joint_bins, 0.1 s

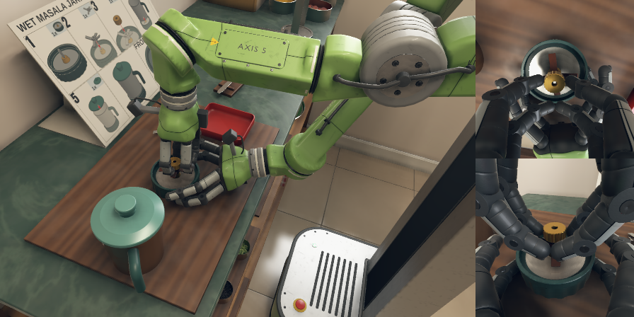R joints -61 13 29 16 61 47 21, 506 256 41, 90 35 -25, 37 -93 0, 126, tips 19 -73 146, 18 69 147, -18 54 146, -18 -53 146. L joints 8 -18 82 26 35 -109 130, 498 254 76, 0 0 -100, 22 -97 0, 25, tips 18 20 147, 18 -21 147, -18 -7 143, -18 9 143. Torso joints 837. Base. Camera 262 664 568, 20 -67 -71, -93 -35 7

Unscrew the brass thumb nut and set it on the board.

128 128 128 128 128 128 128 255 128 128 128 128 128 128 128 128 128 128 128 128 130 131 123 132 130 125 82 70 128 129 127 128 128 128 128 124 129 128 132 129 128 128 128 128
